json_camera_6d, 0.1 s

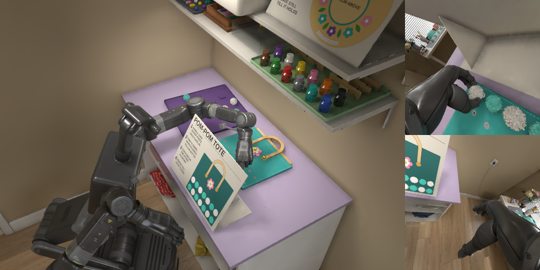R -130 325 1148, 2 73 68, 100 2 -6, 96, tips 15 -12 123, 21 106 124, 4 106 125, -13 107 122, -28 104 102. L 168 148 1583, 3 73 68, 11 -68 73, 28, tips 15 -25 124, 24 -68 125, 6 -68 125, -10 -43 56, -22 -42 51. Base. Camera 2060, -3 -73 -68
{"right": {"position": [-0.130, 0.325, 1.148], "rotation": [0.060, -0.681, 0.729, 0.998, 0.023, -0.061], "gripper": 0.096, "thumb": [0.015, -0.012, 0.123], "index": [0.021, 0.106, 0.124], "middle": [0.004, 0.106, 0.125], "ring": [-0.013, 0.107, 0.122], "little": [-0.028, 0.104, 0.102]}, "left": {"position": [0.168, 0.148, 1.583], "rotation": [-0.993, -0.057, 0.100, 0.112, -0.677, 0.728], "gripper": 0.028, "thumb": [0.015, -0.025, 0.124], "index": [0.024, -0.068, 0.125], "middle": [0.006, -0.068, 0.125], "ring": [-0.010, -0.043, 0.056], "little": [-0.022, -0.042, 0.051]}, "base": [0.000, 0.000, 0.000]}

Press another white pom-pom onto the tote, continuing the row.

{"right": {"position": [-0.130, 0.325, 1.148], "rotation": [0.060, -0.681, 0.729, 0.998, 0.022, -0.061], "gripper": 0.096, "thumb": [0.015, -0.012, 0.123], "index": [0.021, 0.106, 0.124], "middle": [0.004, 0.106, 0.125], "ring": [-0.013, 0.107, 0.122], "little": [-0.028, 0.104, 0.102]}, "left": {"position": [0.169, 0.162, 1.597], "rotation": [-0.993, -0.056, 0.100, 0.112, -0.677, 0.728], "gripper": 0.013, "thumb": [0.017, -0.049, 0.117], "index": [0.022, -0.056, 0.122], "middle": [0.006, -0.056, 0.121], "ring": [-0.011, -0.043, 0.056], "little": [-0.021, -0.041, 0.052]}, "base": [0.000, 0.000, 0.000]}
